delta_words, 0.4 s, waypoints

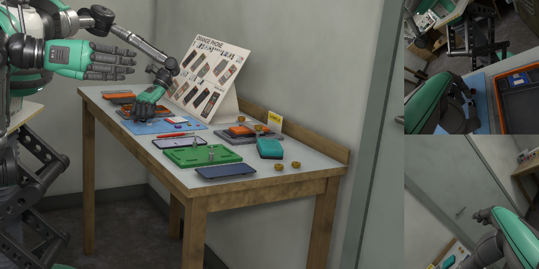R -180 187 1078, 60 20 78, 80 -9 -59, 96, tips 15 -12 123, 21 106 124, 4 106 125, -13 107 122, -28 104 102. L -174 531 1746, -4 100 -3, 69 5 73, 7, tips 17 -31 106, 18 -63 108, 6 -43 74, -10 -40 66, -21 -39 60. Camera 1354, 2 31 95, 100 -7 0

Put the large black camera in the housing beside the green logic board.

R right 0 tipaway 0 L right 0 close 5t500499499i500504499m500499500r500501500l500500500
